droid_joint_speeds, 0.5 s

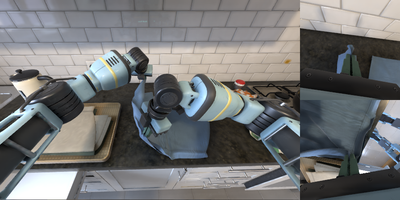R joints 92 21 -74 114 84 -89 151, 371 13 1035, -2 28 -96, -87 -48 -12, 4. L joints 100 6 -77 55 51 -68 46, 726 38 1073, 64 -6 -77, -10 -100 0, 3. Torso joints 483. Base. Head 0 42. Camera 142 1 1412, 74 0 -67, 0 -100 0

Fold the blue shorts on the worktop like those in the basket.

[0.00, -0.01, 0.00, 0.00, 0.00, 0.00, 0.00, 0.99, 0.00, 0.01, 0.00, 0.01, 0.00, 0.00, 0.00, 1.00, 0.000, -0.002, -0.131, 0.000, 0.00, 0.00]
